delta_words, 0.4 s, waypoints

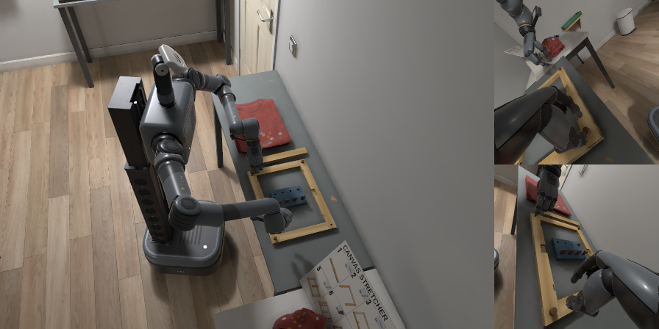R 158 1471 808, 0 100 1, 50 -1 87, 13, tips 16 26 124, 25 66 125, 6 44 75, -13 40 66. L 51 1515 1127, 2 100 4, -25 -3 97, 15, tips 17 -25 124, 25 -68 125, 6 -44 75, -13 -40 67. Base. Camera 1575, 1 79 61, 100 -2 0

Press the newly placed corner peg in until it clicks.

R right 0 close 1t500500500i500500500m500500500r500500500 L right 3 down 1 near 17 tipnear 2 tipleft 1 close 1t500500500i500500500m500500500r500500500 B500500500
